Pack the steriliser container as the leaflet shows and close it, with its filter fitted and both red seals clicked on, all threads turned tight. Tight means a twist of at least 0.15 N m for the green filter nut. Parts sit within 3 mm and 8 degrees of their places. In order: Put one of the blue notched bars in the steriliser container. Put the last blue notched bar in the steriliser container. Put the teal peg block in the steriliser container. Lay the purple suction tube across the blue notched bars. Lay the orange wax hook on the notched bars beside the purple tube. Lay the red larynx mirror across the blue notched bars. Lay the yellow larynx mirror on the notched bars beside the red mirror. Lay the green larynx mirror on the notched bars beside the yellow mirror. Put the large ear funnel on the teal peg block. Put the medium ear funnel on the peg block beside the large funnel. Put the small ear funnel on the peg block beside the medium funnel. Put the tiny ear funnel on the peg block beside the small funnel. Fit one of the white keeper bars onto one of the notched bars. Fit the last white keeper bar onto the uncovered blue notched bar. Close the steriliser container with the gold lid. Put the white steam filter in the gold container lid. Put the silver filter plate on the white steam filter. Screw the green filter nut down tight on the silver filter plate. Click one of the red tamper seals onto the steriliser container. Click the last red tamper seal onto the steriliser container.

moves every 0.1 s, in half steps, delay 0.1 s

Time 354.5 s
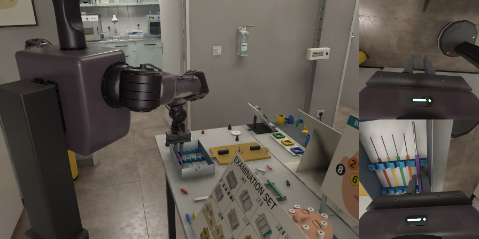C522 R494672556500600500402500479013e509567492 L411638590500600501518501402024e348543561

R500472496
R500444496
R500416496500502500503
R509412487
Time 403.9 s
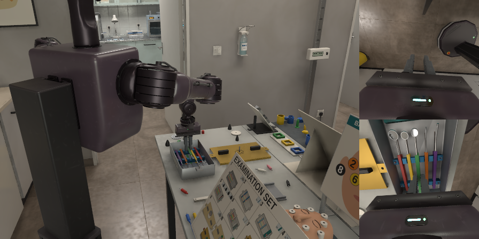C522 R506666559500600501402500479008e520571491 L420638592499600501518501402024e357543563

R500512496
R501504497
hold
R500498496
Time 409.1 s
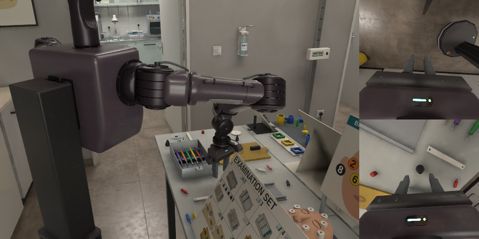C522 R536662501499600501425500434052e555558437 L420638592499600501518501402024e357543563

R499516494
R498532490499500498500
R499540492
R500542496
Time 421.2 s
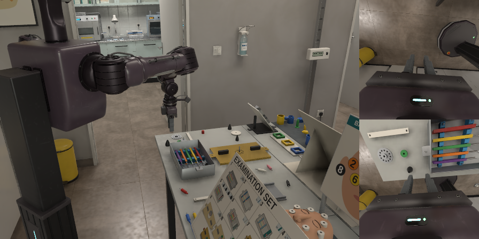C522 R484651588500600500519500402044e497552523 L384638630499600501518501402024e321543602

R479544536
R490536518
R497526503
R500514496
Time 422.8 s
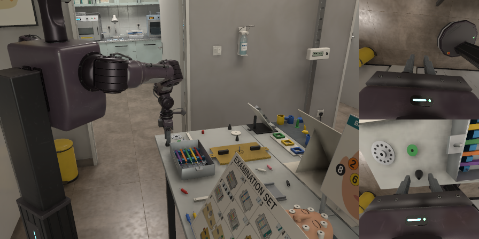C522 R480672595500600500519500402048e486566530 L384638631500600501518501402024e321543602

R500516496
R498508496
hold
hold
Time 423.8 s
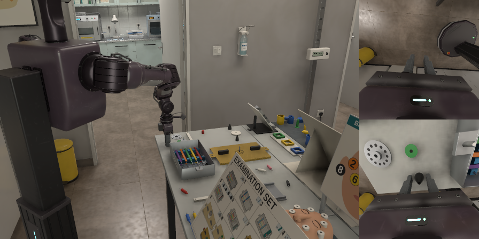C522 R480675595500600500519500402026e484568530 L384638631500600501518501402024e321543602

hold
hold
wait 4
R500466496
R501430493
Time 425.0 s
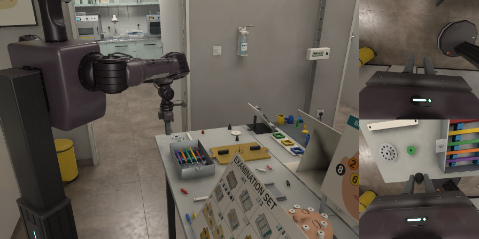C522 R483655589500600500519500402025e497553522 L384638631500600500518501402024e321543602

R555488394496498502500e568484421
R561496387e562486415 Le508496503
R559502383497498499500
R557500384497498499500
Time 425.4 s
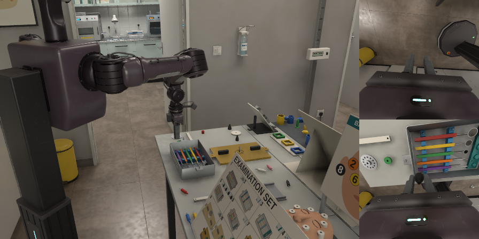C522 R496653565500600499520499402025e512550502 L384638630499600501518501402024e321542602

R556498387
R557500384496498502500
R559500383
R557500389497500499500e513490402
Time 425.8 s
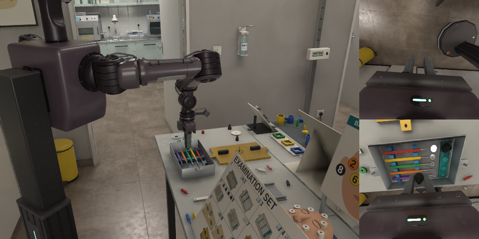C522 R508653540500600497521497402025e519548478 L384638630500600501518501402024e321542602

R547502409497500499500 Le503504503
R533502432
R519506459
R508504483
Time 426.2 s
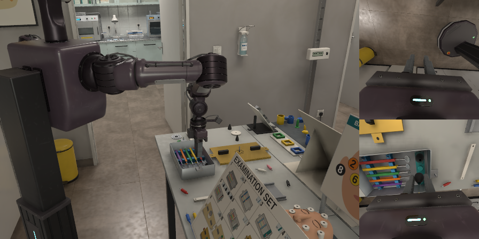C522 R516654525500600496521496402025e520548463 L384638630499600501518501402024e321543602

R502504495
hold
hold
hold
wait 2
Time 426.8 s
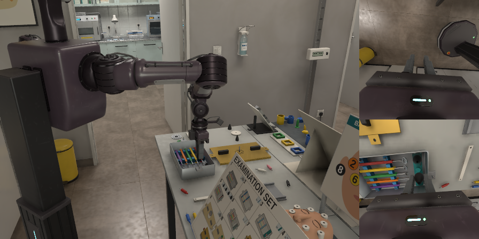C522 R517655524500600496521496402025e520548463 L384638630499600501518501402024e321543602

R497498499
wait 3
R496510500
R493524499499500498500
R495530498
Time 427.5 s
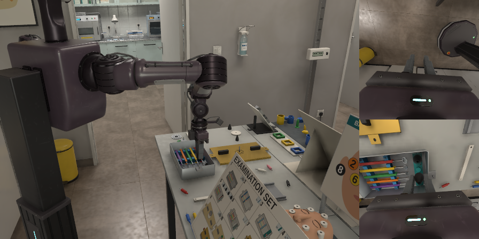C522 R516656525500600495521496402025e520549465 L384638630499600501518501402024e321543602

R497532499
R499534498
R498532496
R499526498e500518509
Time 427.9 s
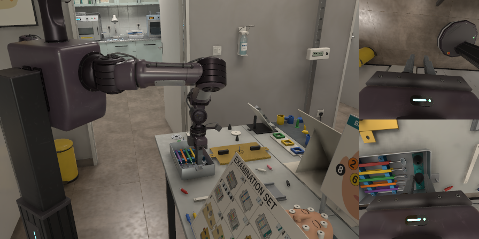C522 R516664525501600495521495402025e520552467 L384638630499600501518501402024e321543602

R499520498
R499512498
R499506498
hold
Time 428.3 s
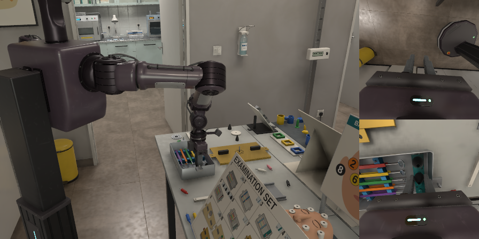C522 R516668524501600495521495402025e520554468 L384638630499600501518501402024e321543602

hold
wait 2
R499500498501500502500
R499504498
R498508496
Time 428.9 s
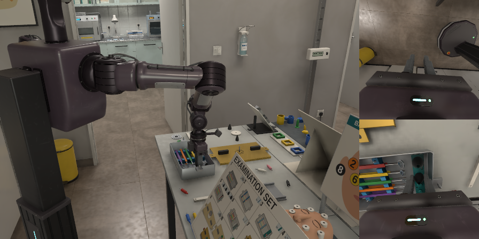C522 R516669524500600496521496402025e520555468 L384638630499600501518501402024e321543602

R498510496
R499510498
R499510498
R499510498
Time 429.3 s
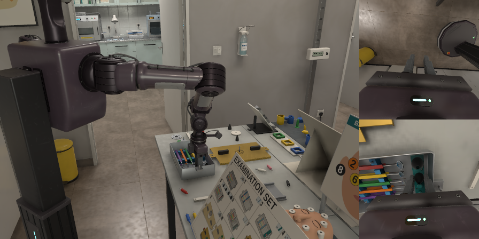C522 R516671524500600495521496402025e520556469 L384638630499600501518501402024e321543602

R499506498
R499498498
hold
hold
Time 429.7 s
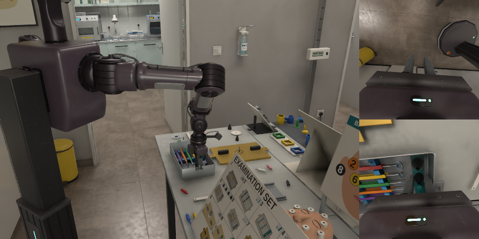C522 R516671524500600496521496402025e520556469 L384638630499600501518501402024e321543602

hold
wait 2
R499500498500500500510
R499500498500500500505
hold
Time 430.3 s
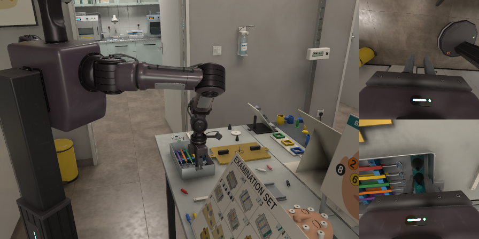C522 R516672524500600495521496402025e520556469 L384638630499600501518501402024e321543602

hold
hold
R499498498
R499496498
R499484498
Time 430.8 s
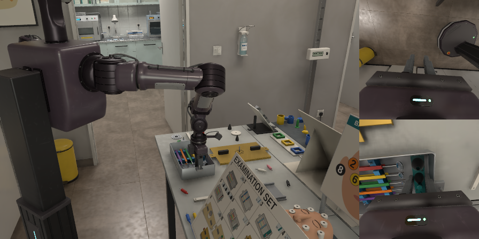C522 R516672524500600495521496402030e520556469 L384638630499600501518501402024e321543602

R499468498
R499444498
R499424498
R497410499
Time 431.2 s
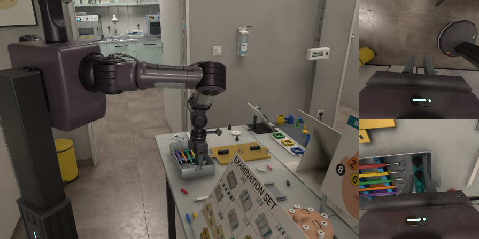C522 R516662524500600496521496402030e520552464 L384638630499600501518501402024e321543602

R498406501
R499420503
R499440503
R501462502e500482504
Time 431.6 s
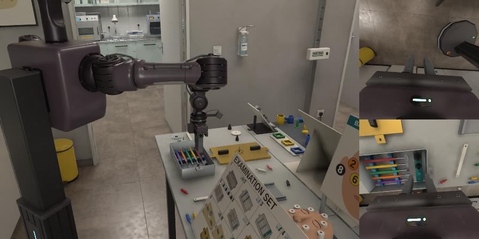C522 R516644525500600496521496402030e519547459 L384638630499600501518501402024e321543602

R500478500
R499490498
R497496499
hold
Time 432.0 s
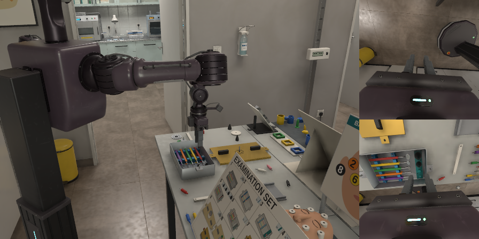C522 R516640525500600495521496402030e519545459 L384638630499600501518501402024e321543602

hold
hold
B501502496
B502504489
B504507481
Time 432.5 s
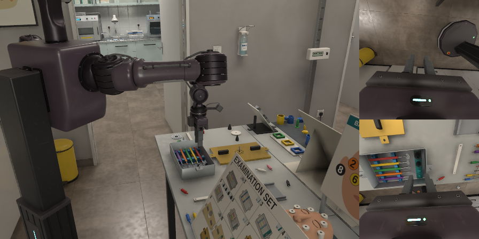C522 R516640524500600495520496402030e518545459 L386638631499600501516501401024e322543603

B506510474
B507514467
B509516460
B510518453
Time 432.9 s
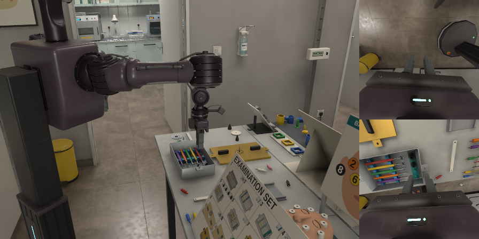C522 R516640517499600496510496401030e512545452 L398638637500600501506501400024e332543615

B512521446
B513523441
B515525436
B516526431
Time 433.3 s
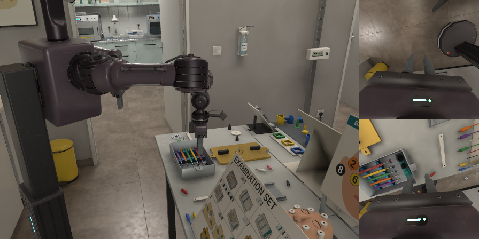C522 R515640505498600496492496400030e500545441 L419638643500600501489501401024e351543634

B517528427
B517529424
B518530421
B519531419
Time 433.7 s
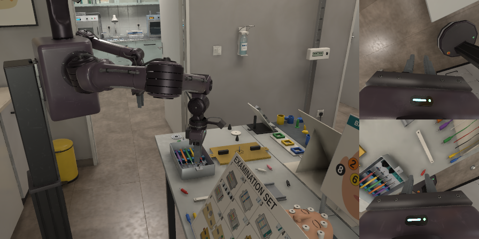C522 R511640489498600496469496405030e481545430 L449638646500600501466501406024e381543652

B519531418
B519531418
B519531418
B519531419
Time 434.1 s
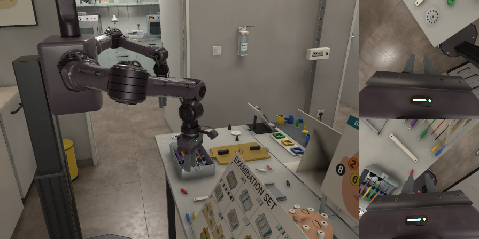C522 R502640474497600497447496416030e458545424 L482638641500600501443501418024e417543664

B518530421
B518529424
B517528427
B516527430
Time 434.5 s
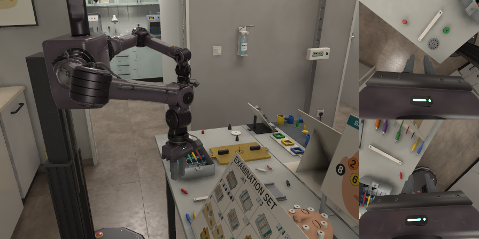C522 R490640462496600498428496430030e436545424 L510638629500600501426501433024e452543667

B514525435
B513523440
B512520446
B511518451
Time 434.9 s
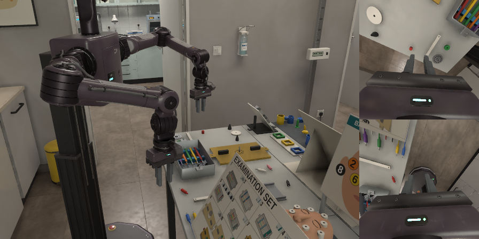C522 R479640454496600499417496445030e418545427 L529638615500600501414501448024e480543663

B509516458
B508514465
B506511473
B504508480
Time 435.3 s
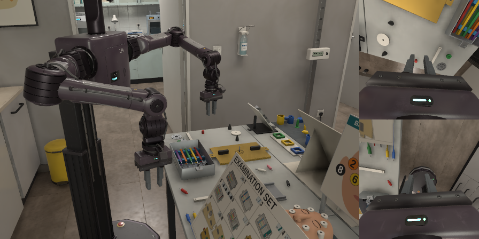C522 R472640451496600499411496455030e409545431 L540638605500600501409501458024e496543658

B502505488
hold
hold
hold
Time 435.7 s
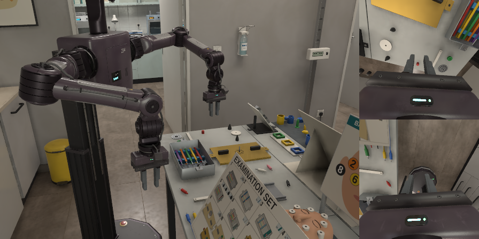C522 R470640450496600499410496457030e407545432 L542638603500600501408501460024e499543657

hold
hold
hold
L515508526500504500520
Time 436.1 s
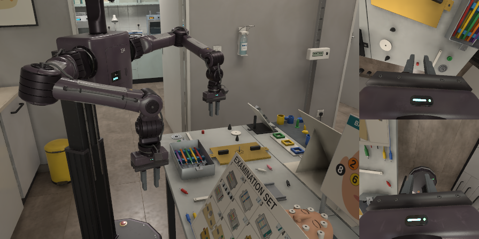C522 R470640450495600499410496457030e407545432 L542638603500600501408501460024e499543657

L534520550500508500500
L552530571500512500500
L563536586500516500500
L567538593498516500500
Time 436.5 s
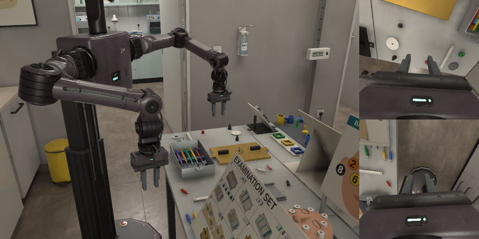C522 R470640450496600499410496457030e407545432 L552644617500600501405500468044e498546658

L566538591498516498500e516508477
L564540588500516498500e523520471
L560540578502516498500e529530462
L540544558502510500500e525534459
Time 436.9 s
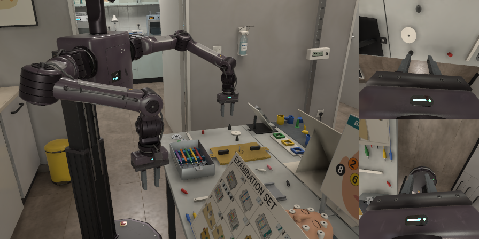C522 R470640450496600499410496457030e407545432 L567654636499600500402499480044e502550653

L524540532500506498500
L509530513
L498518502
L496508499
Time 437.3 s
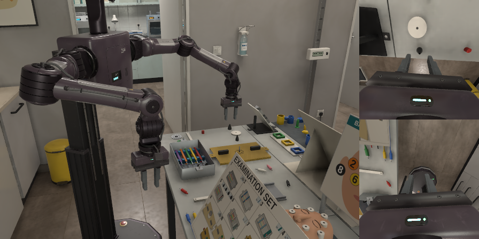C522 R470640450495600499410496457030e407545432 L570661641500600500402500483044e505555649

hold
hold
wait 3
L496496499
hold
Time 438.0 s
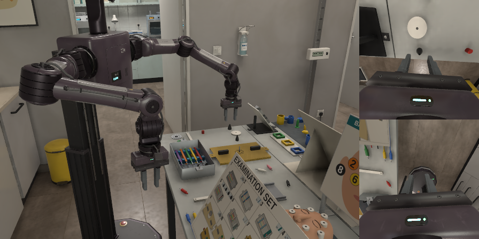C522 R470640450495600499410496457030e407545432 L570662641500600500402500483044e505555649

hold
hold
L496516501
L496536501
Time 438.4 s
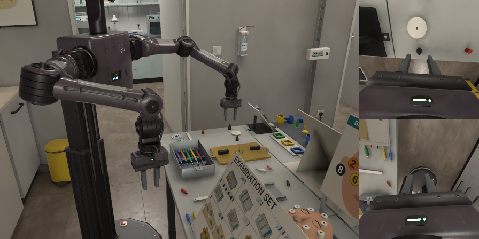C522 R470640450496600499410496457030e407545432 L570663641500600500402500483044e505556649

L496546501500498502500
L496544501
L496536499
L496526501
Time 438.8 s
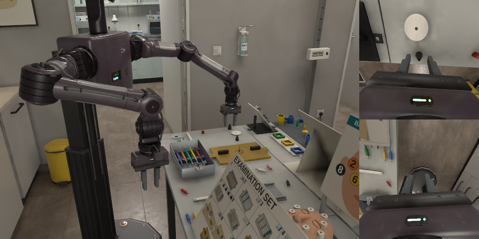C522 R470640450495600499410496457030e407545432 L570673641499600500402499482044e506562644

L496514501
L498506498
hold
hold
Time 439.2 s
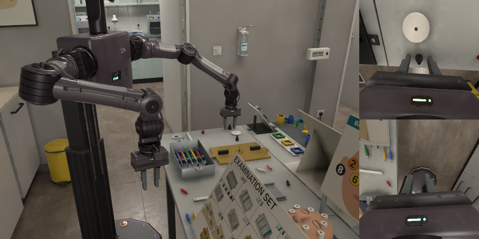C522 R470640450496600499410496457030e407545432 L570675641499600500402499482044e507564643

L496498501500500500460
L496498501500500500460
L496498501500500500460
hold
L498498500500500498467
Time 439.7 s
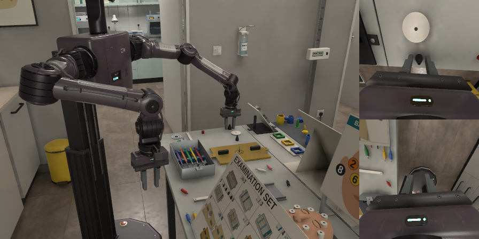C522 R470640450496600499410496457030e407545432 L570675641499600500402499482021e507564643

hold
hold
hold
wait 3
L496464499
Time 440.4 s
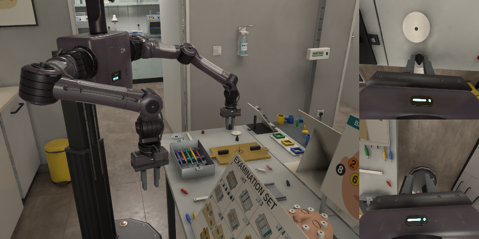C522 R470640450495600499410496457030e407545432 L570675641500600500402500482021e507564643

L495430497
L492408491
L484406481500504502500e492446524
L470432449500520502500
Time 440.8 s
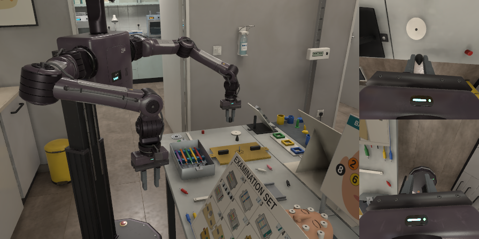C522 R470640451495600499410496457030e407545432 L569658639500600500401500483021e503553651

L454464417500534502500
L446486398500540500500
L442496391500542500500
L440498387500542500500e516488477
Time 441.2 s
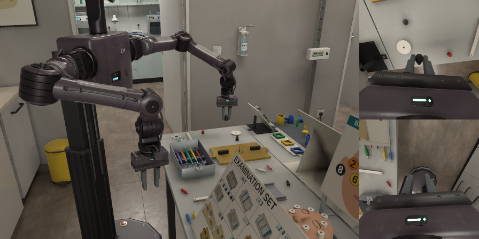C522 R470640450495600499410496457030e407545432 L558653618500600500401500512021e502549653

L440498387500542500500
L438498388498542500500
L438500390498542500500
L440498389498540500500
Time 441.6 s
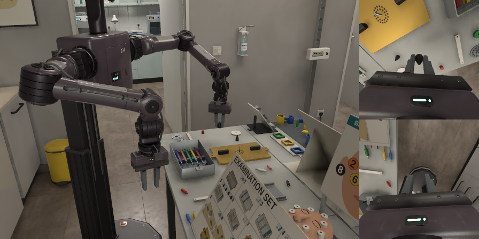C522 R470640450495600499410496457030e407545432 L545653593500600500410500543021e507548646

L440498389500540500500e530498435
L440498389500542500500e530496425
L442498389498542500500e527498417
L440498389498542500500e524498414
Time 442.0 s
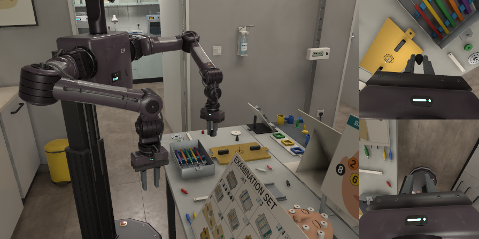C522 R470640450496600499410496457030e407545432 L533653568500600500427500569021e513547630

Re506500501 L440498389498542498500
L440500389498540500500
L441500391500540500500e507504397
L442496391500542500500e500498392
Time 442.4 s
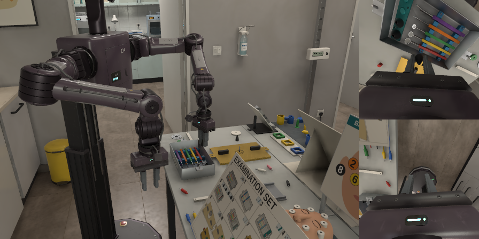C522 R470640450496600499410496457030e407545432 L520653543500600499452501588021e515548609

L443498395498540500500e490502396
L451500414498534500500
L466500437498524498500
L479504467498514498500
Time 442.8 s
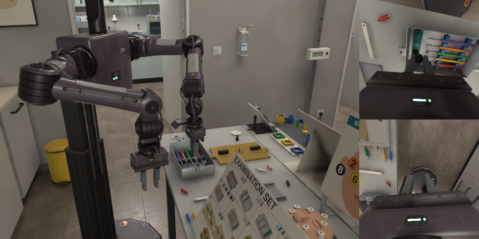C522 R470640450496600499410496457030e407545432 L510653523500600499476501597021e513549590

L490506488
hold
L500500502500500500500
hold
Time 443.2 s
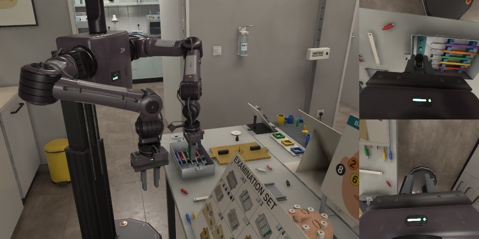C522 R470640450496600499410496456030e407545432 L509654522500600498479502598021e512549588

L498498500
L496500503
L496506509
L496516513
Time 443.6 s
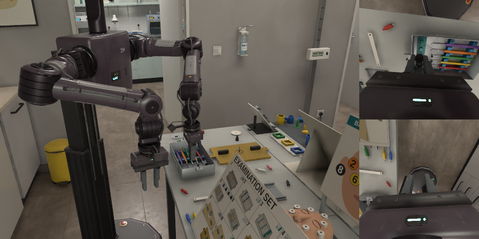C522 R470640450496600499410496457030e407545432 L508655522500600499479501598021e512550588

L498528509
L497536505
L497538505
L498534502
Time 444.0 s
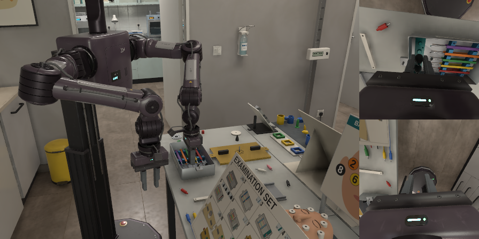C522 R470640450496600499410496457030e407545432 L508663523500600499479501598021e512554587

L498528502
L499522504
L499514504
L498506502
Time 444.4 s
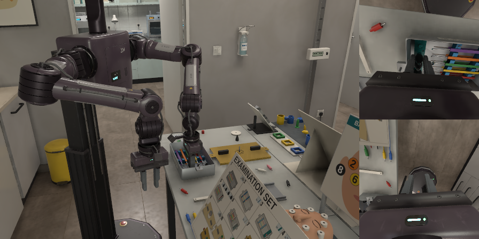C522 R470640450496600499410496457030e407545432 L508668523500600499479501598021e511558586

hold
L498500502
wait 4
L501498504
L501498506
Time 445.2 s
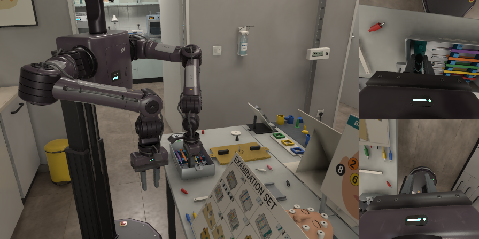C522 R470640450496600499410496457030e407545432 L508668523500600499479501598021e511558586

hold
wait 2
L498500502
L496500501
L496504501498502502500
